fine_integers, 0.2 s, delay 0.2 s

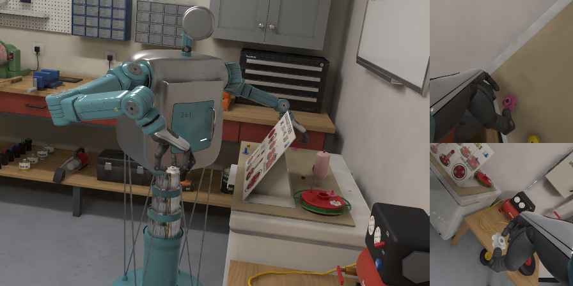R 470 -356 227, 0 0 -100, 59 81 0, 19, tips 17 22 106, 17 69 108, 7 43 68. L 69 763 31, 0 -1 -100, -72 -70 0, 31, tips 15 -15 108, 16 -79 108, 6 -43 74. Base. Camera 1366 -1091 682, -68 67 -29, 67 73 10
47048,-35642,22653,9785,29834,-45,1910,1669,2202,10599,1708,6888,10765,651,4336,6788,6915,76336,3075,28901,-12223,72,3095,1542,-1507,10759,1577,-7871,10776,632,-4333,7397,0,0,0

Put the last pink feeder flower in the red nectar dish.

47059,-35669,22669,9786,29833,-46,1712,1625,2287,10540,1806,6653,10694,650,4383,6753,6959,76392,982,28820,-12491,-79,3095,1534,-1505,10751,1568,-7854,10770,634,-4334,7409,-5,-2,-2
